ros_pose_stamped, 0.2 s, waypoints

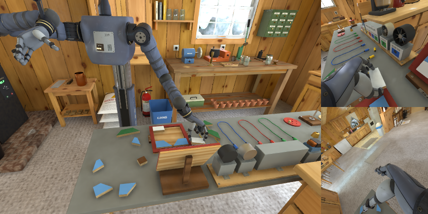R 530 -55 1310, 53 67 -52, 71 -69 -17, 96, tips 15 -12 123, 21 106 124, 4 106 125, -13 107 122, -28 104 102. L 396 589 858, 43 5 -90, 11 -99 0, 40, tips 16 -9 124, 15 -84 123, 6 -44 67, -10 -40 60, -21 -40 54. Base. Camera 1040 457 1428, -85 -10 -51, -13 99 2
right_pose: {position: {x: 0.5300, y: -0.0547, z: 1.3100}, orientation: {x: -0.817, y: -0.301, z: -0.419, w: 0.257}}
right_gripper: {position: 0.0960}
right_thumb: {thumb_x: 0.0149, thumb_y: -0.0121, thumb_z: 0.1231}
right_index: {index_x: 0.0211, index_y: 0.1056, index_z: 0.1242}
right_middle: {middle_x: 0.0039, middle_y: 0.1063, middle_z: 0.1253}
right_ring: {ring_x: -0.0126, ring_y: 0.1067, ring_z: 0.1216}
right_little: {little_x: -0.0282, little_y: 0.1043, little_z: 0.1022}
left_pose: {position: {x: 0.3958, y: 0.5895, z: 0.8582}, orientation: {x: -0.974, y: -0.055, z: -0.220, w: 0.014}}
left_gripper: {position: 0.0399}
left_thumb: {thumb_x: 0.0159, thumb_y: -0.0090, thumb_z: 0.1242}
left_index: {index_x: 0.0154, index_y: -0.0841, index_z: 0.1232}
left_middle: {middle_x: 0.0061, middle_y: -0.0438, middle_z: 0.0666}
left_ring: {ring_x: -0.0098, ring_y: -0.0398, ring_z: 0.0595}
left_little: {little_x: -0.0212, little_y: -0.0395, little_z: 0.0543}
base: {forward: 0.0000, left: 0.0000, turn_left: 0.000}

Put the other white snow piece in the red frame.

right_pose: {position: {x: 0.5302, y: -0.0552, z: 1.3103}, orientation: {x: -0.817, y: -0.302, z: -0.419, w: 0.257}}
right_thumb: {thumb_x: 0.0149, thumb_y: -0.0120, thumb_z: 0.1231}
left_pose: {position: {x: 0.3474, y: 0.5417, z: 0.8570}, orientation: {x: -0.971, y: -0.090, z: -0.221, w: 0.019}}
left_gripper: {position: 0.0250}
left_thumb: {thumb_x: 0.0160, thumb_y: -0.0183, thumb_z: 0.1235}
left_index: {index_x: 0.0162, index_y: -0.0733, index_z: 0.1221}
left_middle: {middle_x: 0.0061, middle_y: -0.0438, middle_z: 0.0642}
left_ring: {ring_x: -0.0099, ring_y: -0.0404, ring_z: 0.0584}
left_little: {little_x: -0.0212, little_y: -0.0406, little_z: 0.0525}
base: {forward: -0.0001, left: 0.0000, turn_left: 0.000}
